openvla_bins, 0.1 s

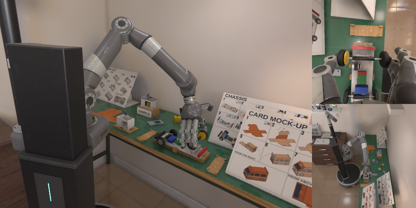R 202 161 922, 22 97 12, -59 22 -78, 130, tips 0 -79 176, 30 95 176, 0 74 178, -30 95 176. Base. Camera 539, 7 -94 -33

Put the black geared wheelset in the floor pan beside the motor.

126 133 131 128 128 128 193 128 128 128 128 128 128 128 128 128 128 128 128 128 128 128
